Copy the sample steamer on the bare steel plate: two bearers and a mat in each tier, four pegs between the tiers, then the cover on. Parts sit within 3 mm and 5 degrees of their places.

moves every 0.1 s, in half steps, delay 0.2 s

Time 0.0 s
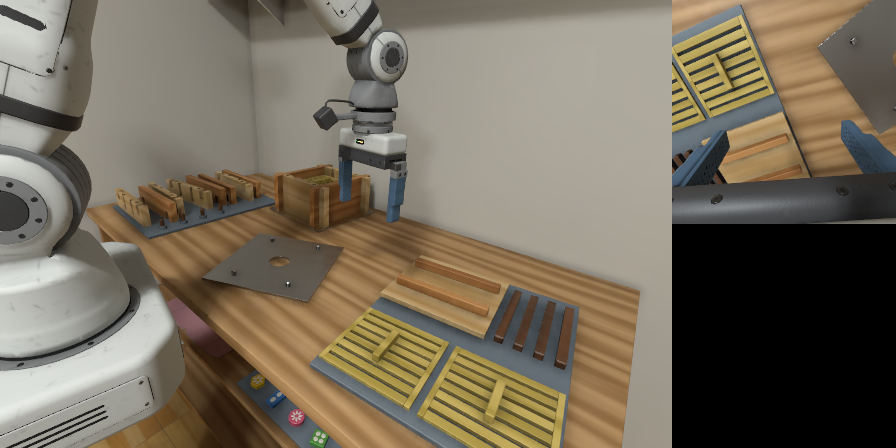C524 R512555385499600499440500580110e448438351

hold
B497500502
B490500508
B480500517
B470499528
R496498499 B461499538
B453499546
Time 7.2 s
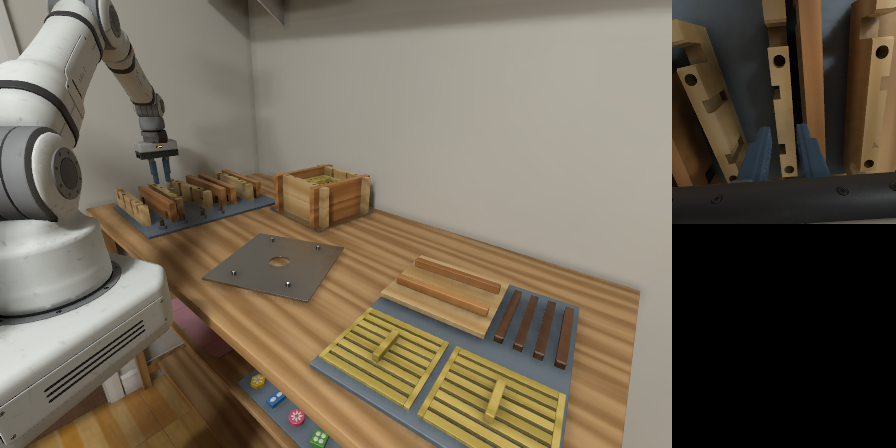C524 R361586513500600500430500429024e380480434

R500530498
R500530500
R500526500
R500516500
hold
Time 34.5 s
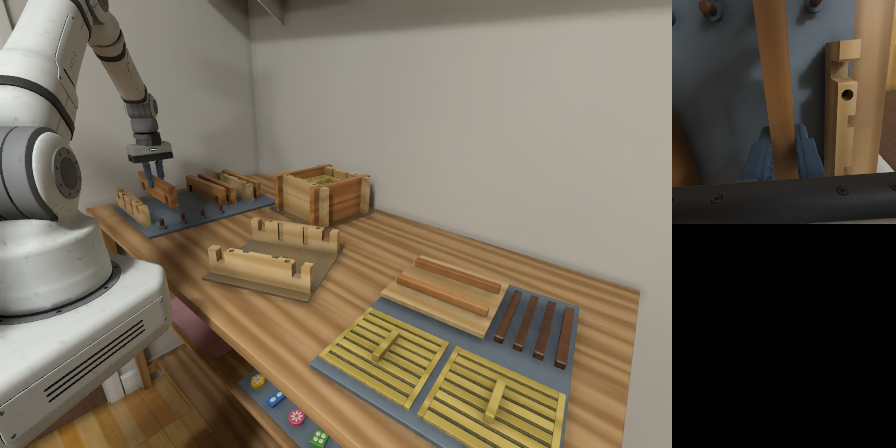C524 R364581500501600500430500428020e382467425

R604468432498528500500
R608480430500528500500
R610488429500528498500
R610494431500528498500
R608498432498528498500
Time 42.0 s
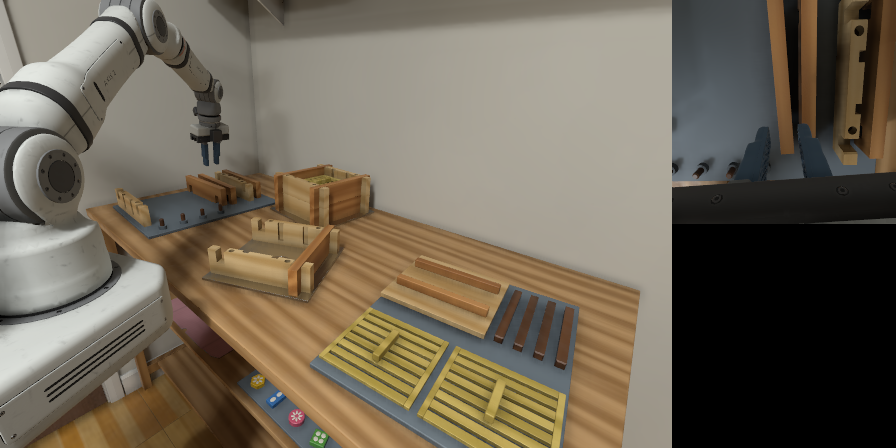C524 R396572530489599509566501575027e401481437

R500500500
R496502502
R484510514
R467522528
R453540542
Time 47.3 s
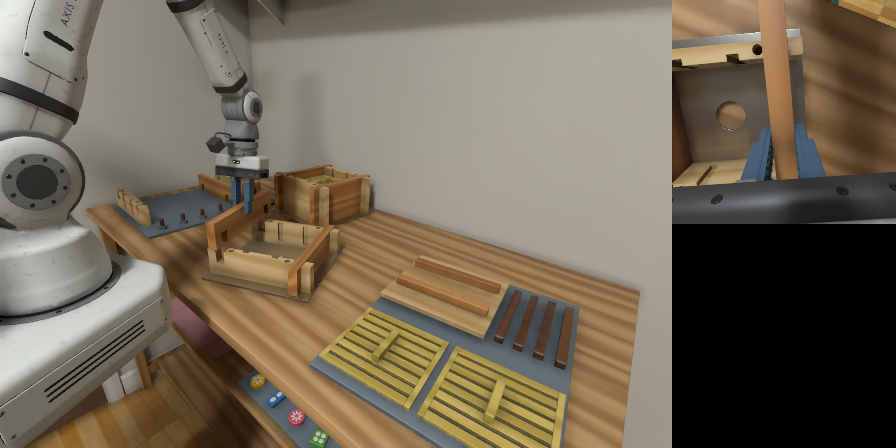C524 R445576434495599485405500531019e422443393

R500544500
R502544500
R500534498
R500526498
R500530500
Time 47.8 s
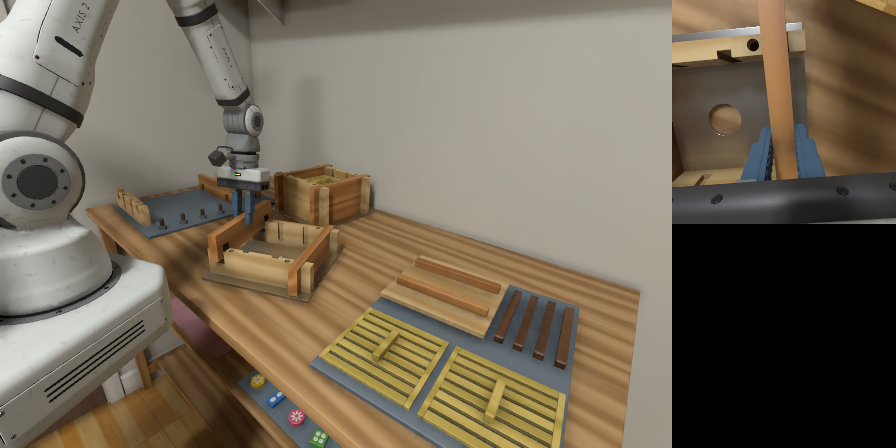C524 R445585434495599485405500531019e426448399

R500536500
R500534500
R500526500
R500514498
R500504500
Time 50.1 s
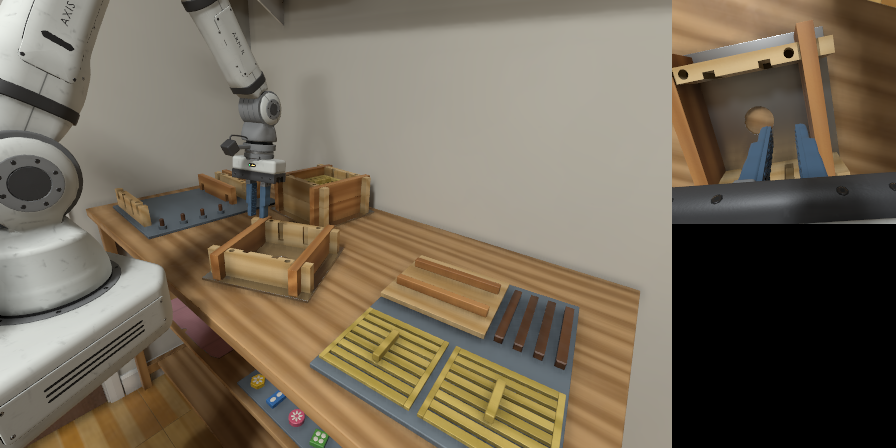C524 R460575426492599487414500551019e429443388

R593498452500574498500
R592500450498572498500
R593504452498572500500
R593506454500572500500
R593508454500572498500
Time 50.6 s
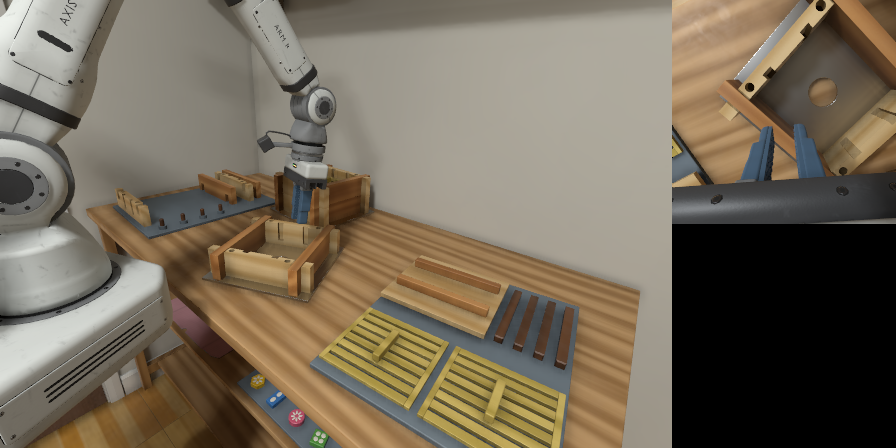C524 R484574413485599494463500593019e442446380

R593510454500572498500
R595512452500574500500
R595512452500574500500
R593512454500572498500
R593512454500572498500
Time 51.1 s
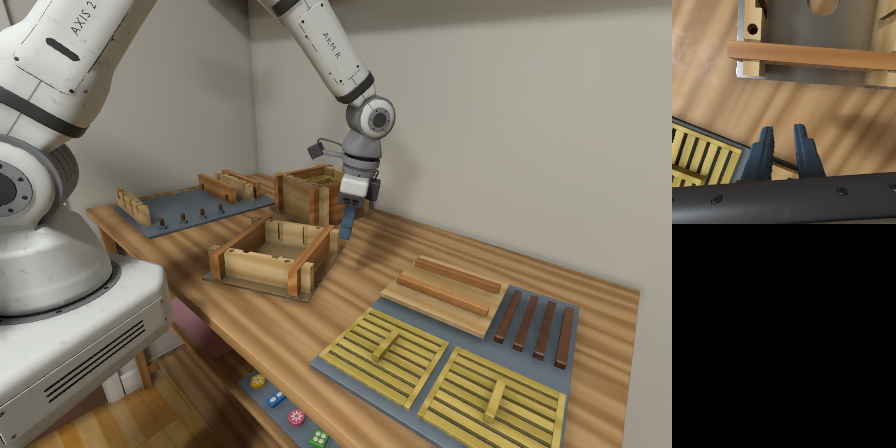C524 R506576402484599503522500598019e454451375

R595514453500572500500
R595516452500572500500
R595516452500572498500
R593514454500572498500
R595514453500572498500
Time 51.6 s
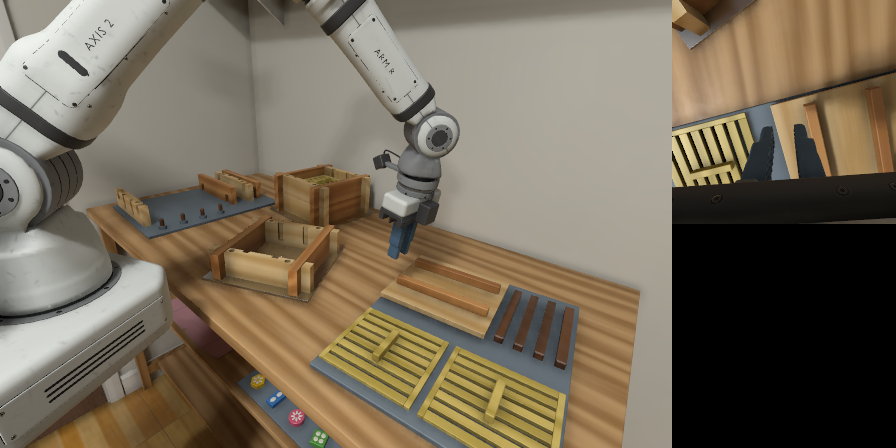C524 R531580390489599511577501564019e467459367

R595516452500572500500
R595516452500572500500
R595516452500572498500
R595516452500572498500
R593514452500570498500
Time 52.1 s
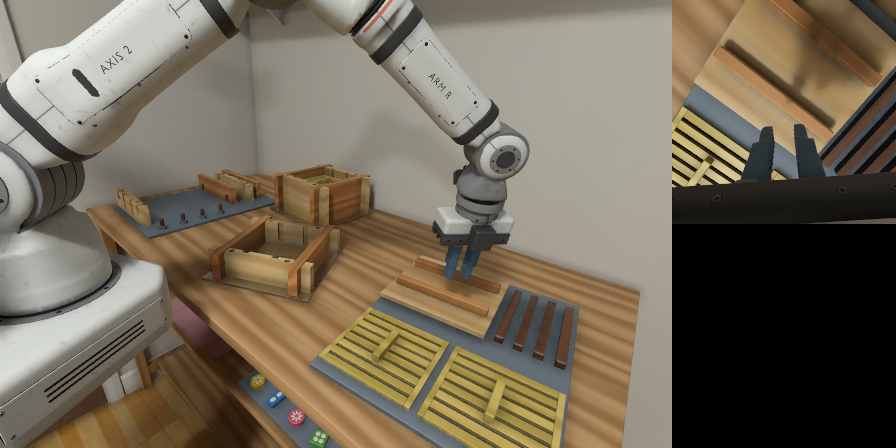C524 R558585376499599515600501497019e481474359

R583512457500562500500
R570510465500554500500
R555508473498542498500
R540504479498530498500
R521502489500516498500
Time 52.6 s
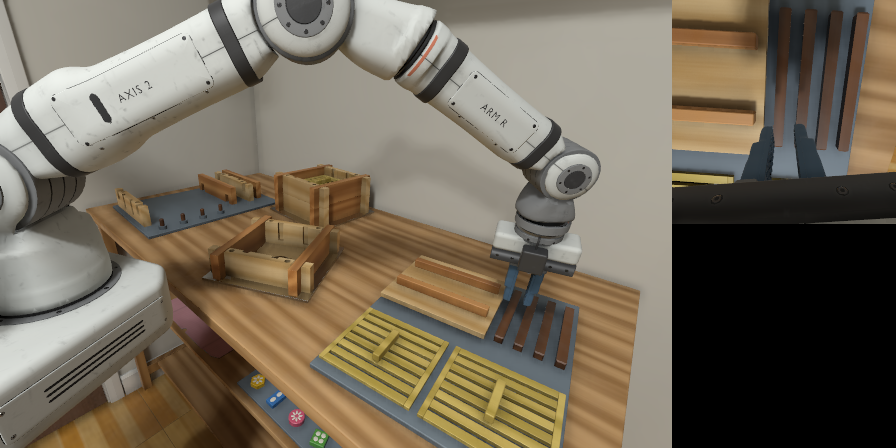C524 R578588365507599512584501446019e490488354

hold
R500500500
R500500500500500500500
R500500500
R502502504
R515512522
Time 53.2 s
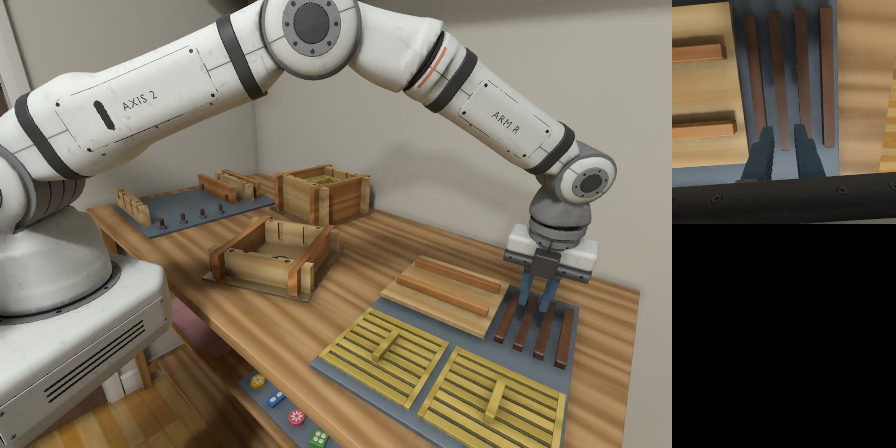C524 R581588364508599512580500440019e491491354

R527526539
R530540545
R525546537
R515544520
R505538507
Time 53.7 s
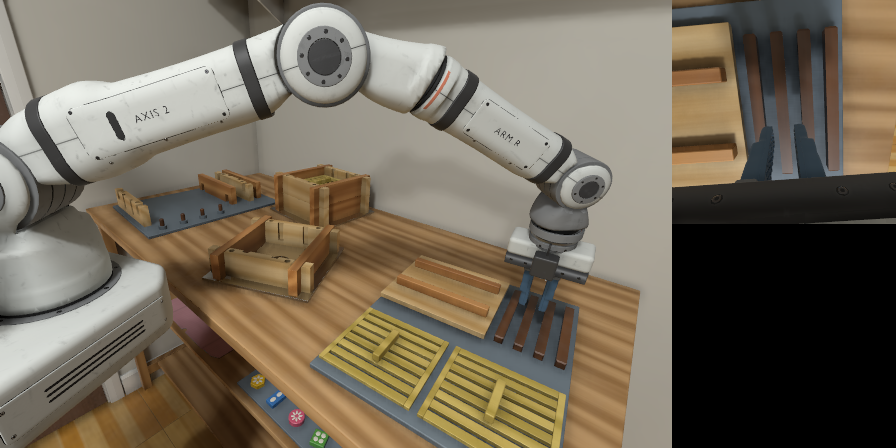C524 R586594371508599512580501440019e495502358

R500532500
R500528500
R502518500
hold
hold
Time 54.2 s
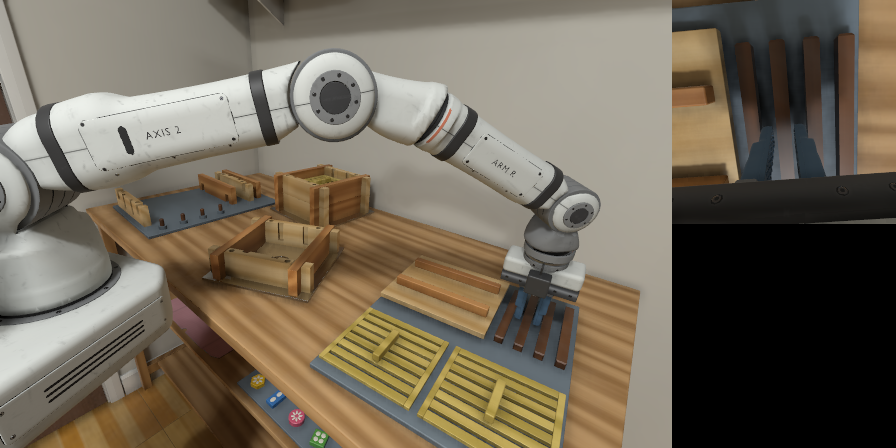C524 R587603373508599512580501440019e497508358

R498500500500502500500
hold
hold
R500498500500500500481
hold
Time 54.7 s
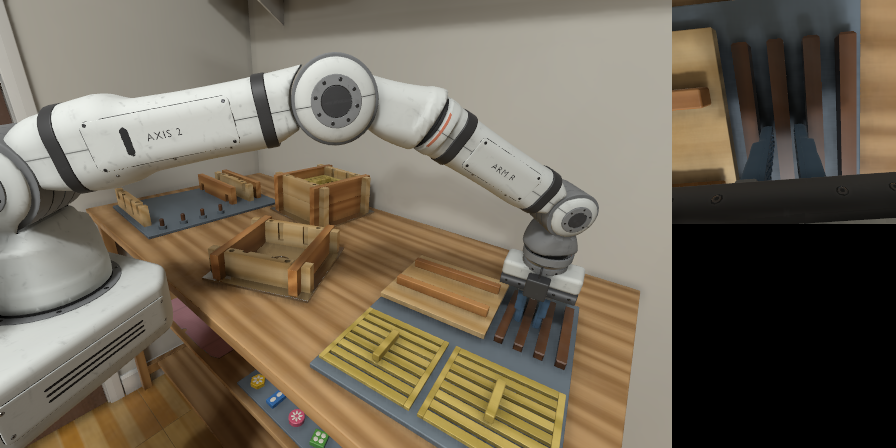C524 R587604373508599512580500440019e497508359

hold
hold
R498496500
R492474503
R481446509500496500500
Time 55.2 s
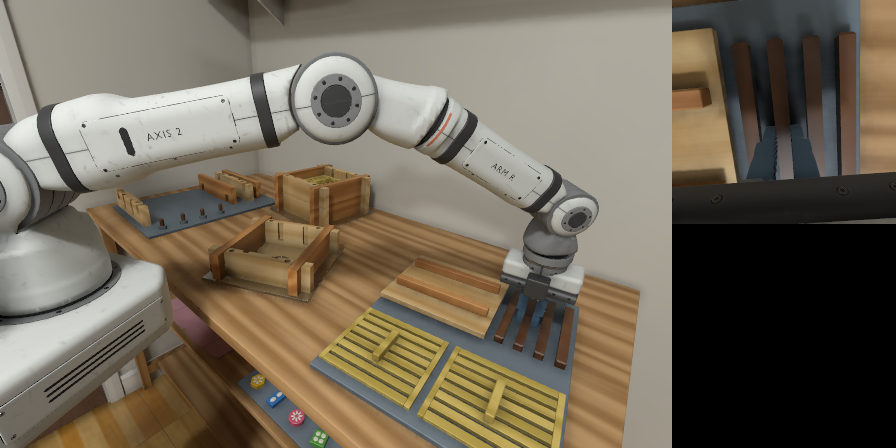C524 R587604373508599512580500440013e497508359

R450432523500482500500
R422436536500464500500
R409452542500446502500
R409466542501436504500
R410478540501430504500
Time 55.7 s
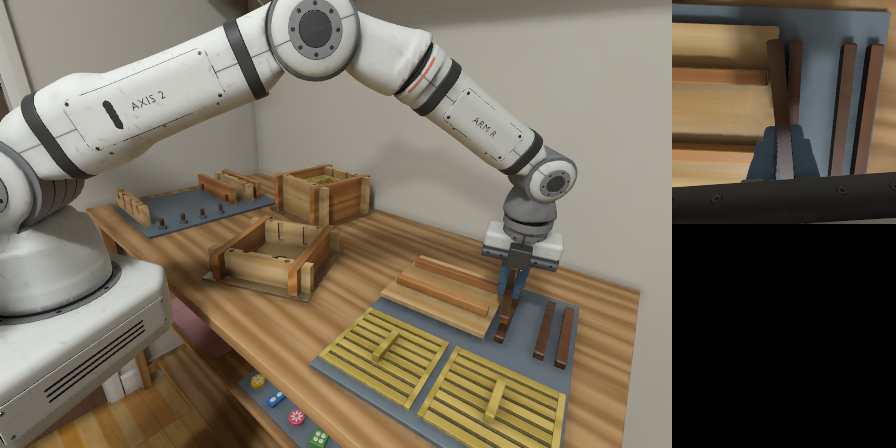C524 R575590378507599513589500455013e491491360

R410480540500430502500
R410484540500430502500
R412488540501428504500
R412490540499428504500
R410490538498430502500
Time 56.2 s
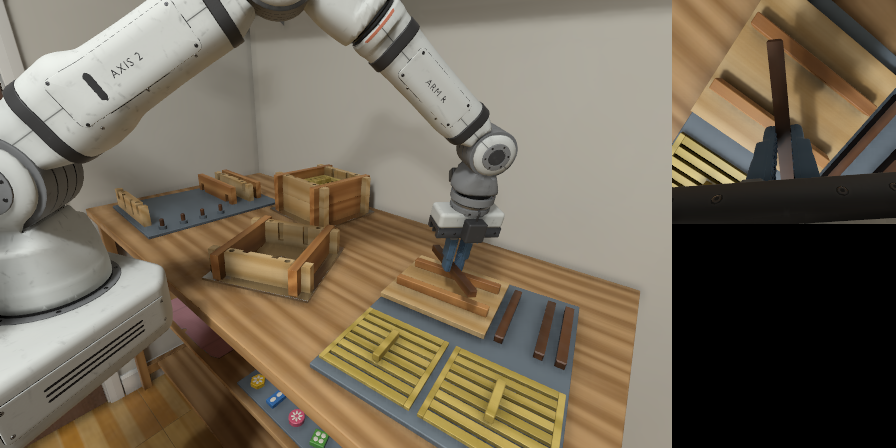C524 R550585390495599514598502522013e479472366

R410492538498430502500
R410494538498430502500
R412496538498430502500
R412496538500430502500
R414498535498430502500
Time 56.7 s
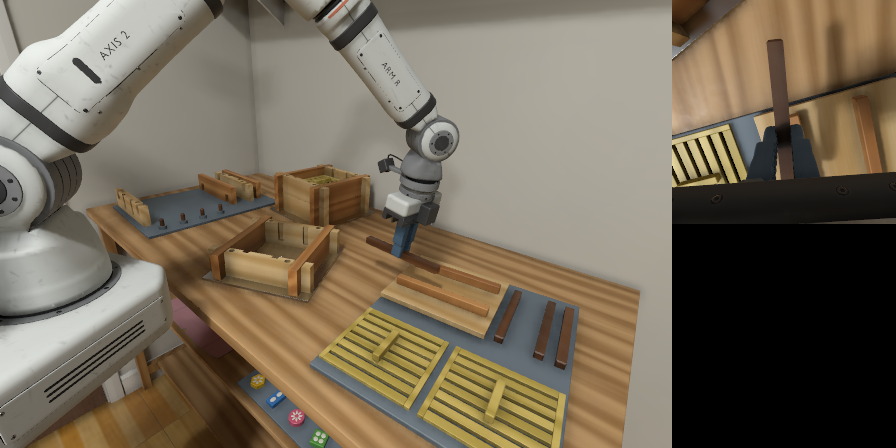C524 R527583399487599506566504575013e468462373

R414498535498430502500
R414500537498430502500
R414500537498430500500
R414502535498432500500
R414502535498432500500
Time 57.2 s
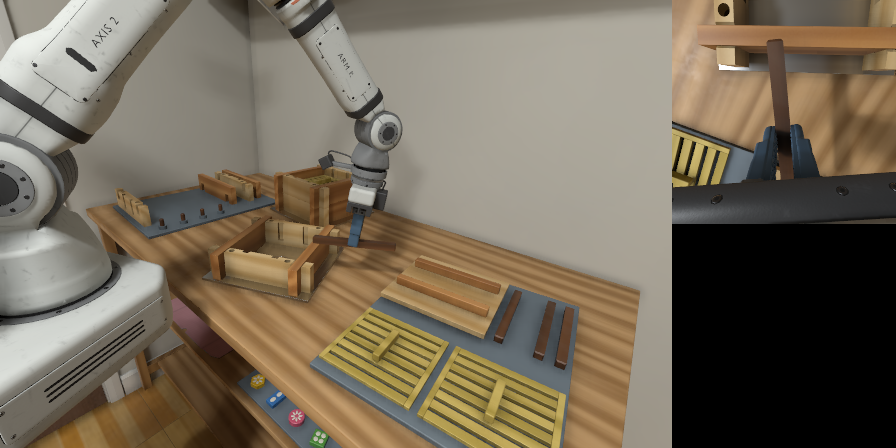C524 R504582409485599496507505600013e457455381

R416502537498430500500
R416502537498430500500
R416504537498430500500
R416504537498432500500
R418506537500432500500
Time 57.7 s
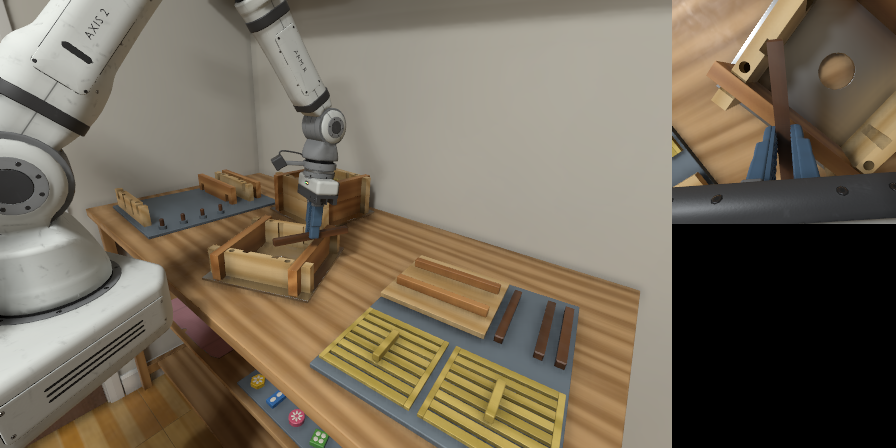C524 R484583418490599487452507588013e447451388

R422506536500434500500
R429506531500442500500
R441506528500450500500
R454504522500462500500
R466502517500472500500
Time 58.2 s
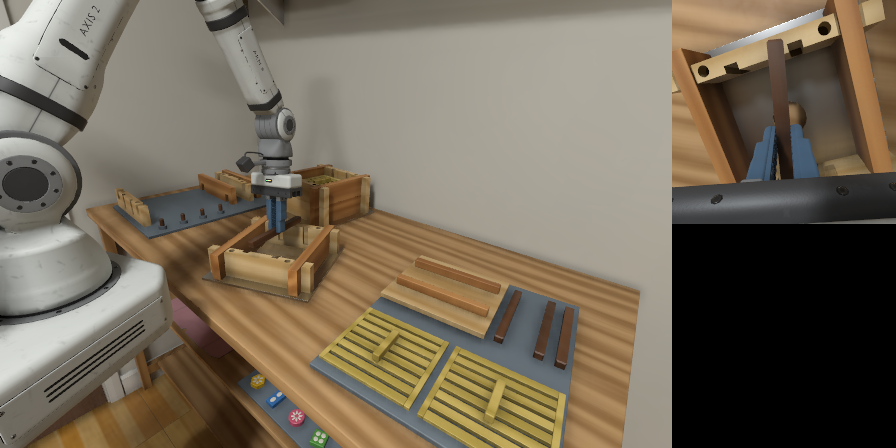C524 R463585427500599483410508543013e433448396

R481502509500484500500
hold
hold
hold
R500508500
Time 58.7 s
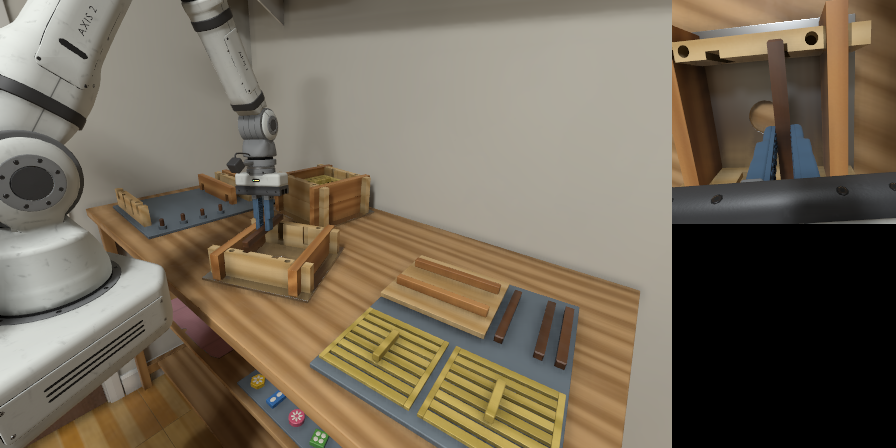C524 R458585429503598483405508530013e430448397

R502518500500502500500
R502520500
R500514500
R496508501
R492506503500500502500
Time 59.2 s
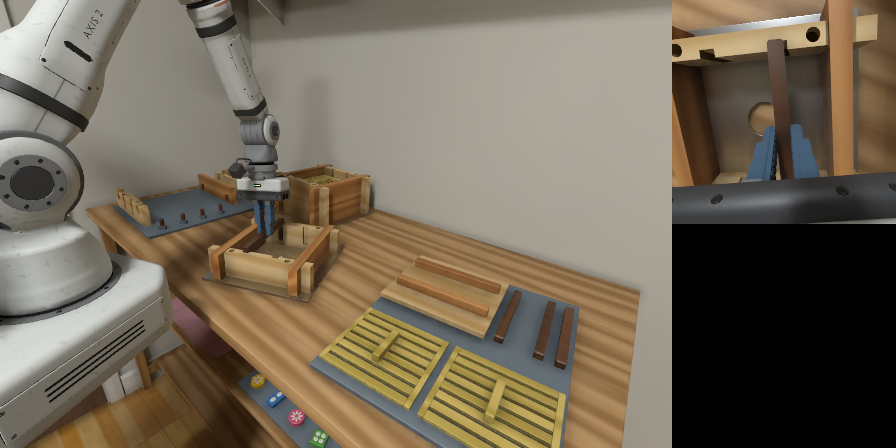C524 R459588429503598483405508531013e431450399

R492508503503500510500
R496508501506500515500
R500508498504500514500
R502508500
R502506500
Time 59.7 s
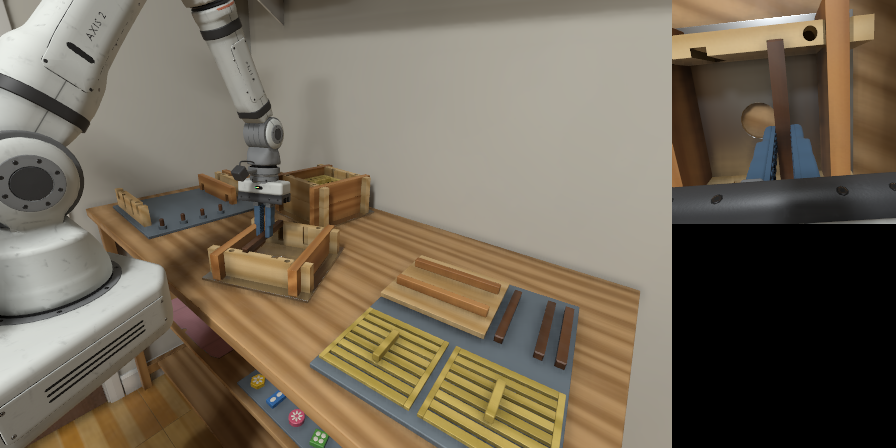C524 R458590429495599485405500531013e434451399

hold
hold
hold
R500512500
R500526500
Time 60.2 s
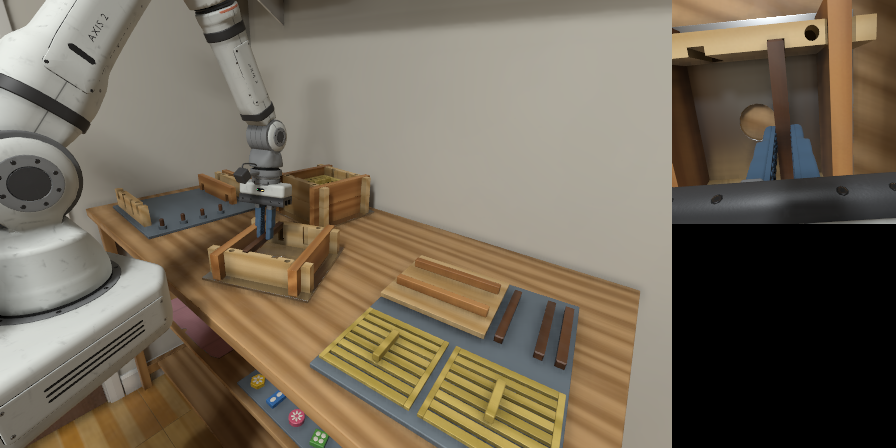C524 R458591429495599485405500531013e434451400

R500538500
R500540500
R500534500
R500526500
hold
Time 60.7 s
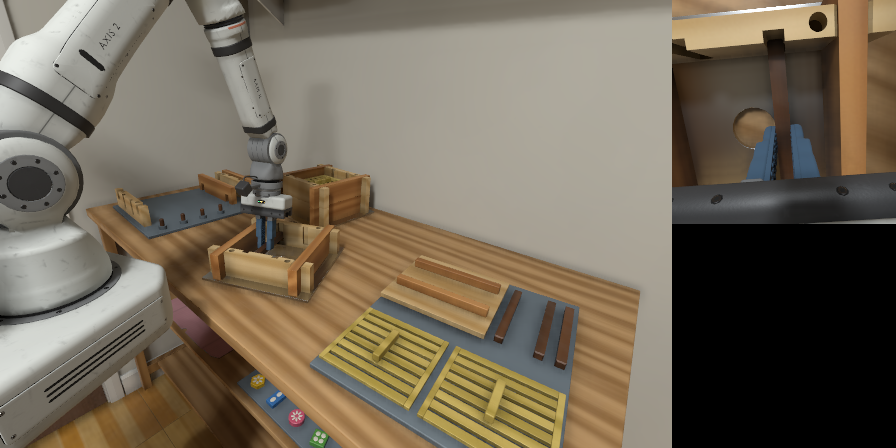C524 R458599429495599485405500531013e438457405

hold
R500506500500500500510
R500506500500500500507
hold
hold
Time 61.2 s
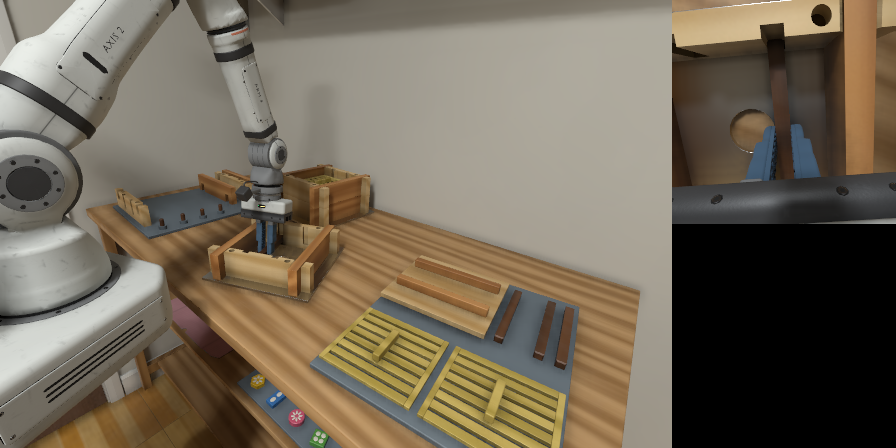C524 R458601429495599485405500531018e438457406

hold
hold
hold
R500470500
R500436498
R505404495
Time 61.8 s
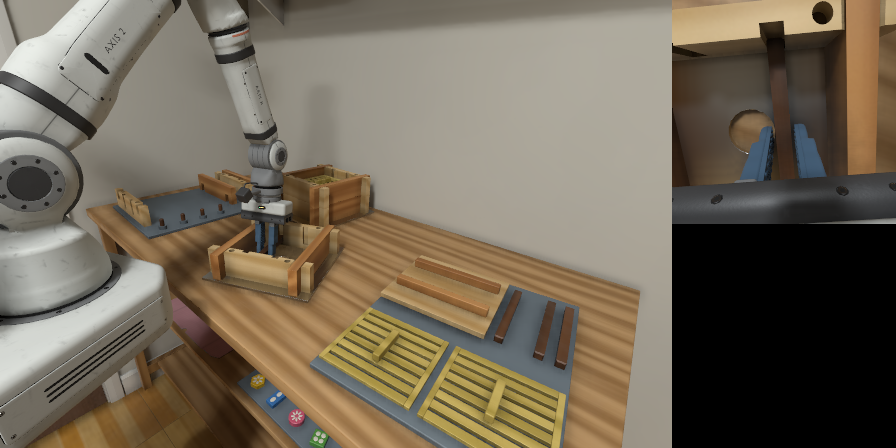C524 R458601430495599485405500531020e439458406

R517390488500502500500
R543396474500514500500
R567414457498528500500
R582442447498546502500
R588464444496562502500
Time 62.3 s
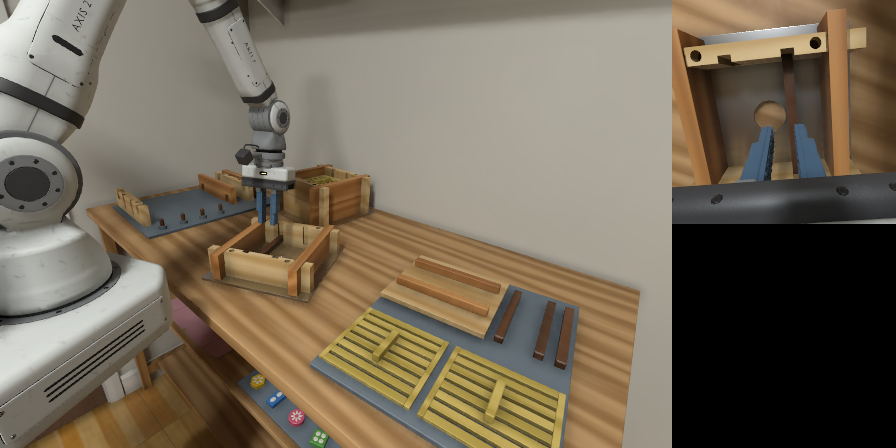C524 R464576426494599486407500537020e431444388

R590480444496570502500
R588490446496572502500
R588498446498570502500
R586504447498570502500
R588508446498570502500
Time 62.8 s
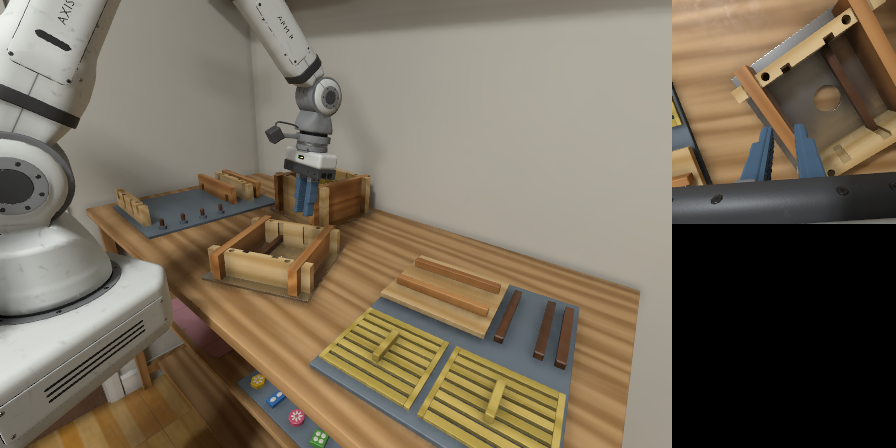C524 R486569412485598490443500582020e443446379

R588510448498570502500
R588512448498570502500
R588512448498570502500
R588514448500570502500
R588516450500570502500
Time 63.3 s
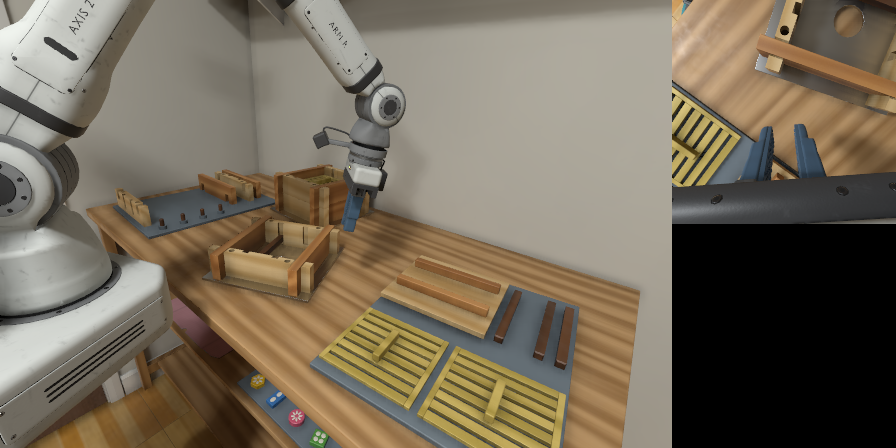C524 R507571400479598499496500600020e455451373

R588518450500570502500
R588518450500570502500
R590520448502570502500
R590520448502570500500
R590520450502570500500
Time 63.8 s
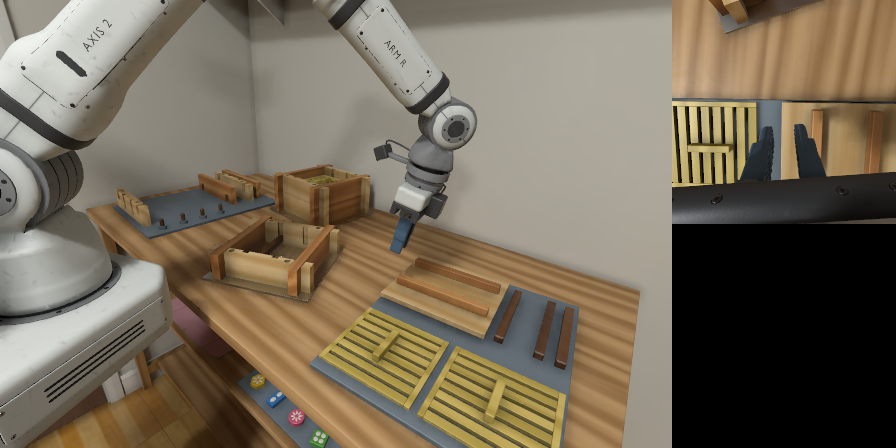C524 R530575387480597512557501582020e469461364

R590520450502570500500
R590520448504570499500
R590520448504570499500
R592520448502570500500
R592520448502572500500
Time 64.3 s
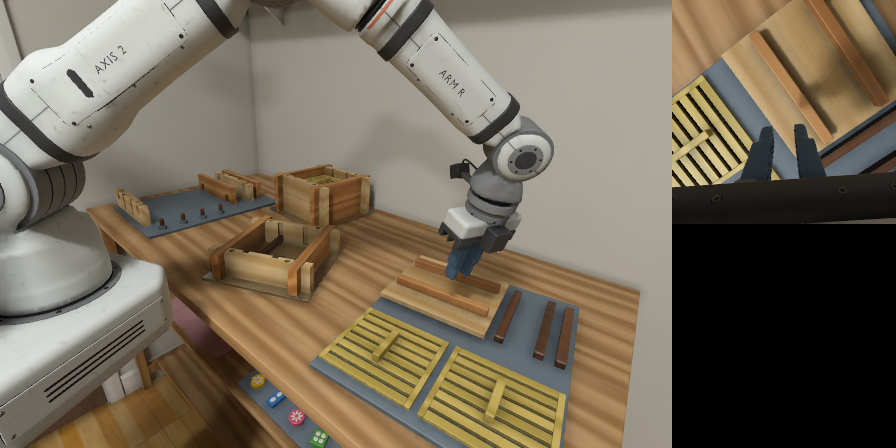C524 R554581373491597524595501532020e481473355

R592520448504570498500
R590518448504568498500
R581514453502560498500
R568510461502552498500
R553506471500540498500
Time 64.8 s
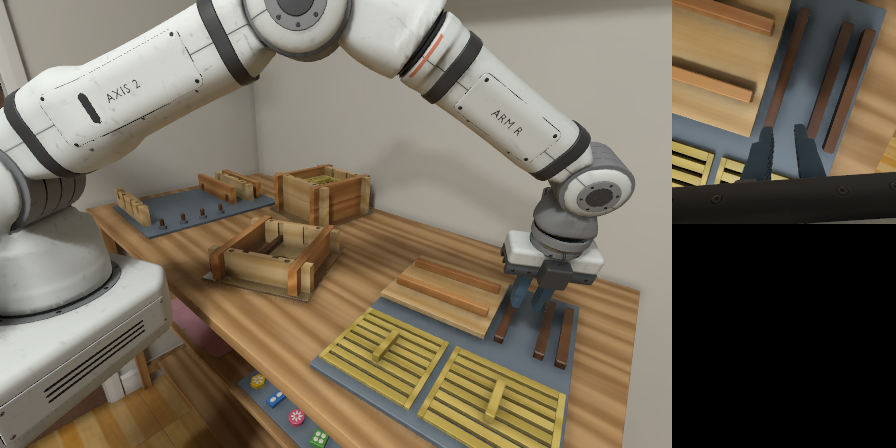C524 R580586358509596527593501464020e491490345

R539504477500528498500
R523504487500516498500
hold
hold
hold
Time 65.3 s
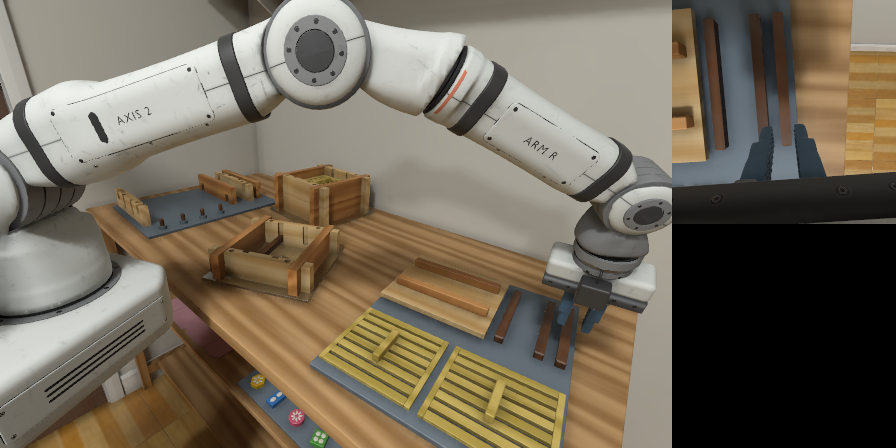C524 R590588352517596524580501440020e494497344

R512506519
R527516537
R537528550
R537534552
R527536539
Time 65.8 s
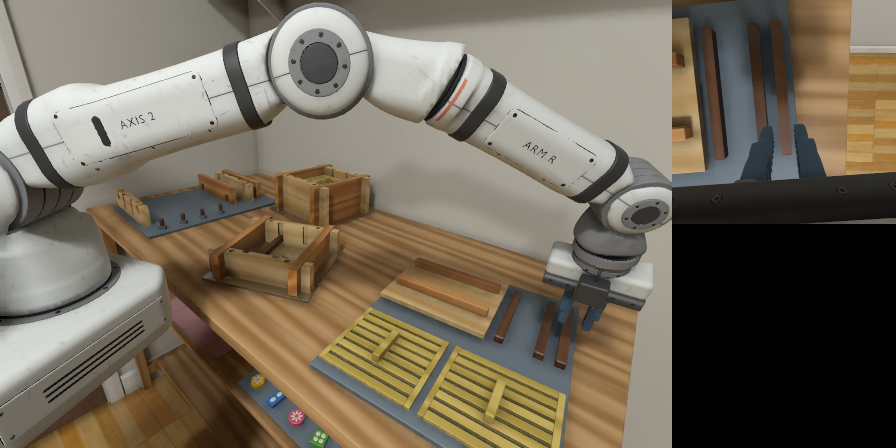C524 R593589355517596523580501440020e495501346

R517538524
R507534511
R502530504
R502526500
R500526498
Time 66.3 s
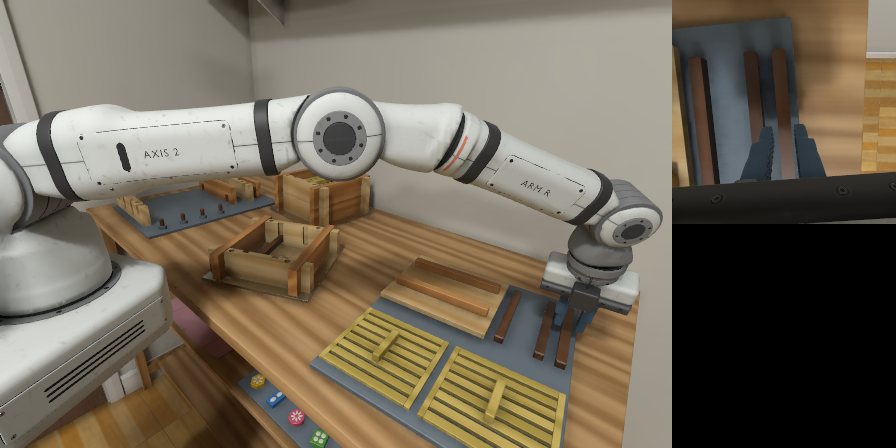C524 R599599364517596523580501440020e499517350

hold
R500504500
R500500500
hold
hold
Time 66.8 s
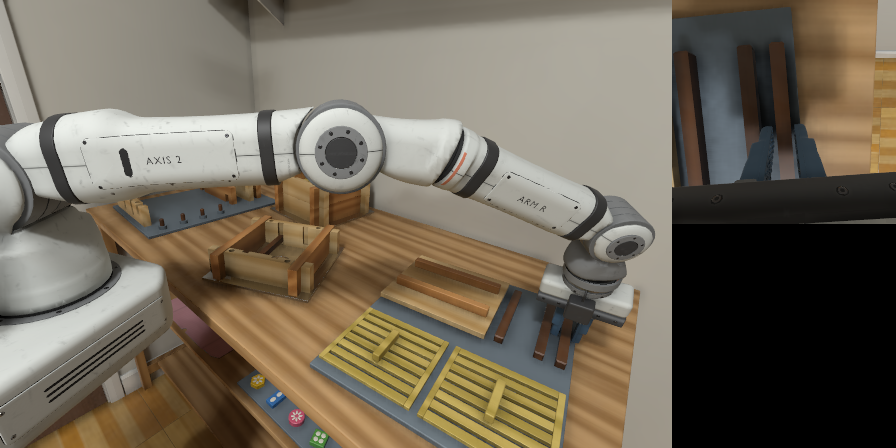C524 R599603364517596523580500440020e500521350

R500498500500500500480
hold
R500500500
hold
R498496500
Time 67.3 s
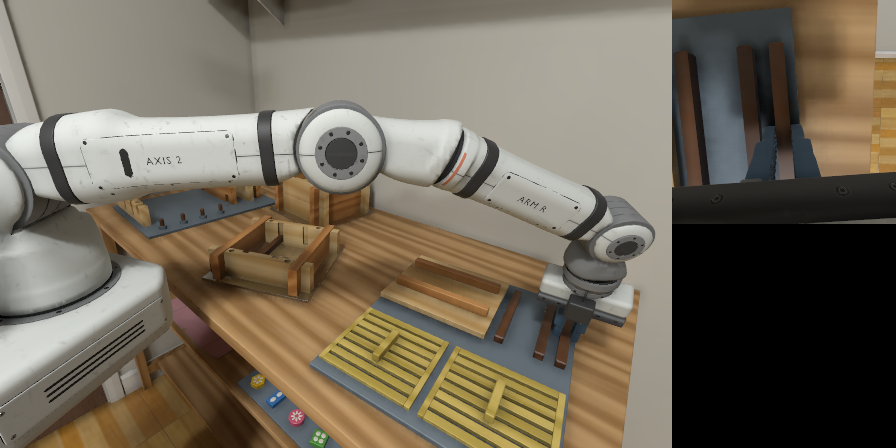C524 R599603364517596523580500440013e500521350

R492472503
R481446510500496500500
R451432526500480500500
R423438540500462500500
R411450548500446498500
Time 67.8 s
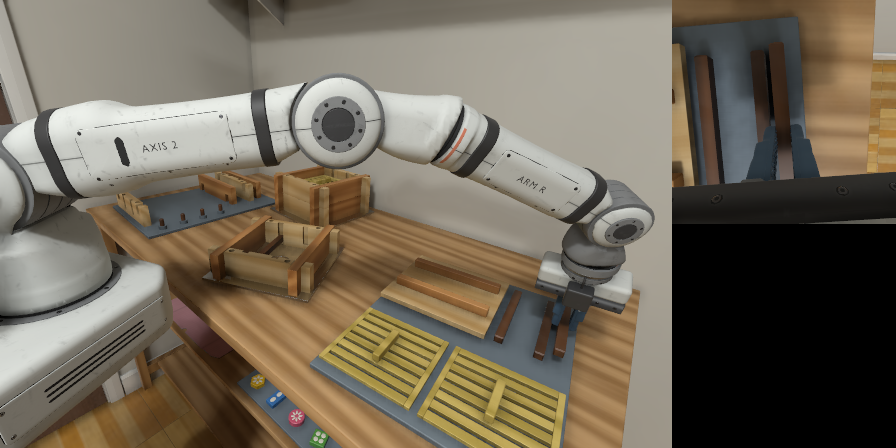C524 R594595366516596524583500444013e497507351

R411464548500436500500
R413476544498430500500
R413482544500428500500
R413484544500428500500
R413488544500430500500
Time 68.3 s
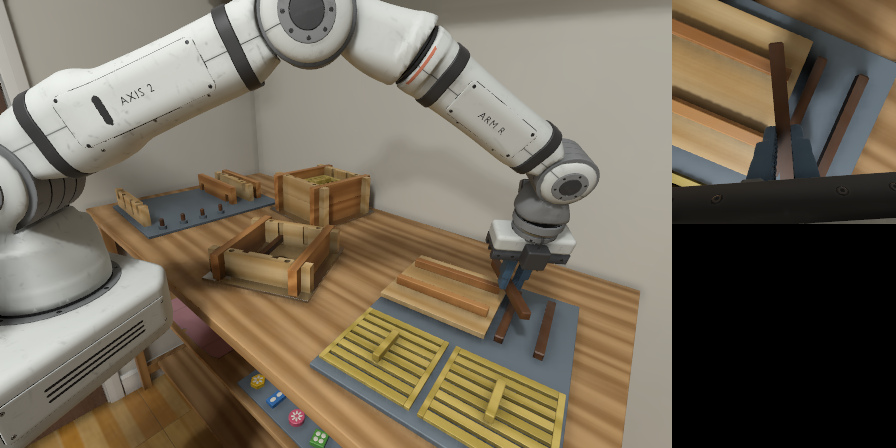C524 R574586377504596529600499490013e490487355

R413490544500430500500
R413492542500430500500
R413492542500428500500
R415494541502428500500
R415496541502430500500
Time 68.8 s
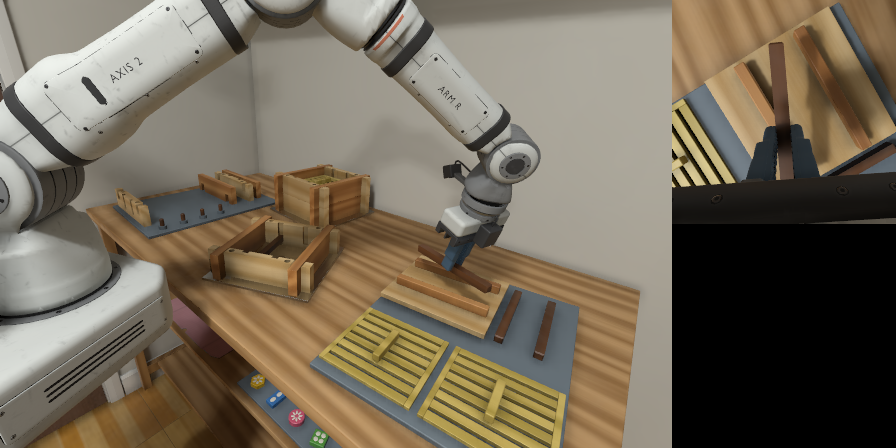C524 R551583388487596526586498551013e483476361

R414498539500430500500
R414498539500430500500
R416496539502430500500
R416498539502430500500
R416500539502432500500
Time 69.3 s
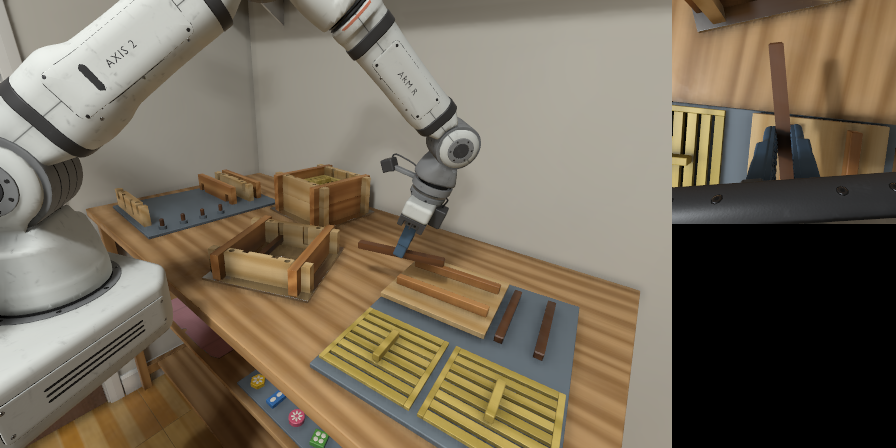C524 R529582398474595514538496592013e475468370

R416502539500432502500
R418502537500430502500
R418502537502430500500
R418502539502430500500
R418502539500432502500
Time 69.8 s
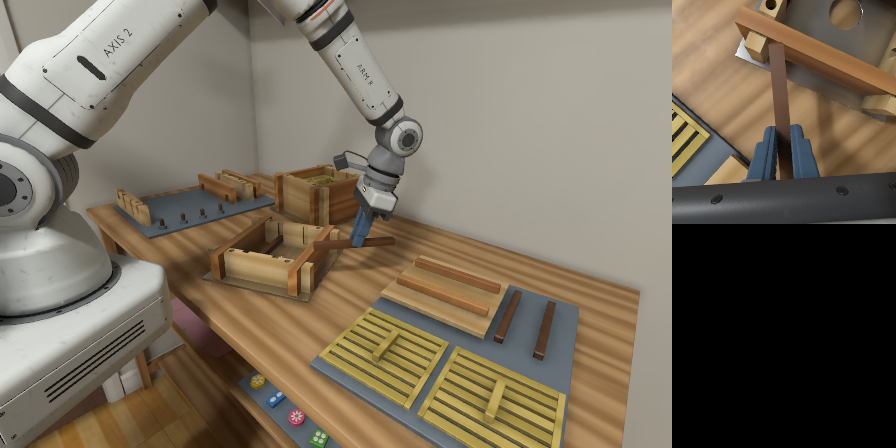C524 R505582409470595496470494595013e463460382

R420504539500432502500
R422506538502432502500
R424506536502434502500
R434506533500440502500
R445506529500450502500
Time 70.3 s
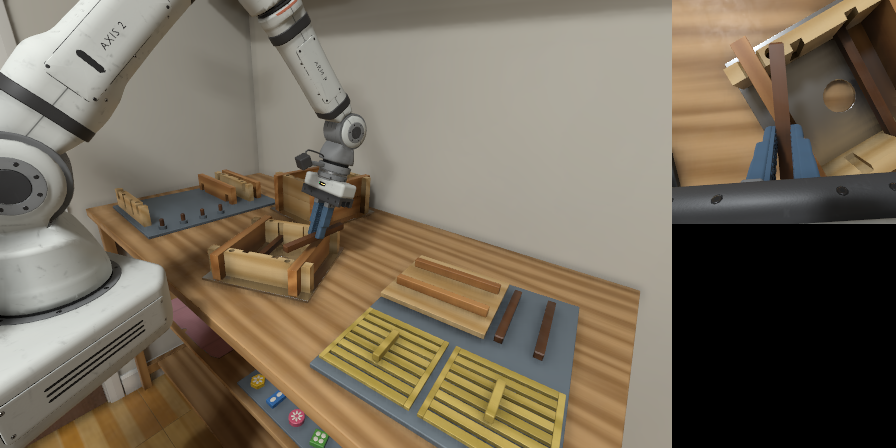C524 R486583418476595481424493564013e454457390

R456504522500462502500
R468504514500472500500
R483502508500484500500
hold
hold
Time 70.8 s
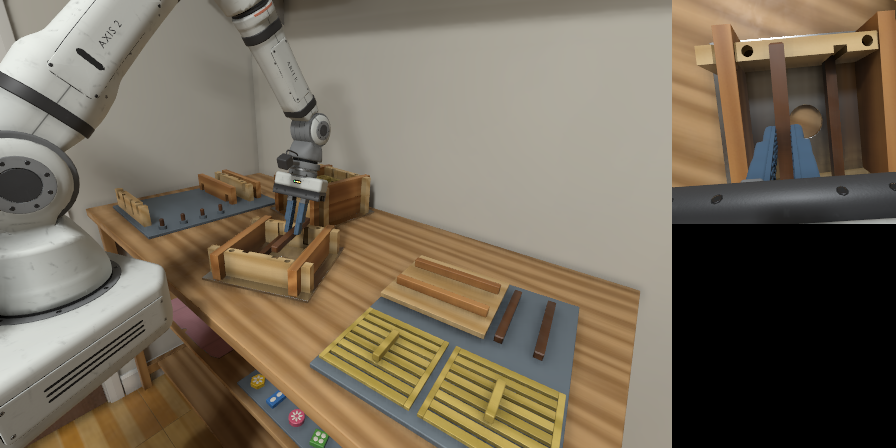C524 R474585424483595474405492531013e445455397

hold
R500508500
R500518498
R500520498
R500514500
